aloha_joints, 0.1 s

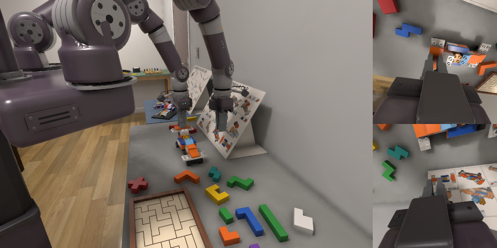R joints -2 50 33 67 0 30 -148, 508 -178 133, -1 0 -100, 51 86 -1, 13. L joints -23 59 22 71 0 27 -7, 481 6 111, 1 0 -100, -51 -86 0, 13. Torso joints 844. Base. Camera -134 -589 447, 68 63 -37, 67 -74 -3
[-0.410, 1.038, 0.375, 1.244, 0.003, 0.475, -0.127, 0.13, -0.027, 0.872, 0.574, 1.173, -0.008, 0.530, -2.577, 0.14, 0.844, 0.000, 0.000, 0.000]

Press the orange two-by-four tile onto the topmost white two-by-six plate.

[-0.407, 1.082, 0.378, 1.216, 0.004, 0.463, -0.132, 0.13, -0.027, 0.880, 0.568, 1.164, -0.008, 0.539, -2.578, 0.14, 0.843, 0.000, 0.000, 0.000]
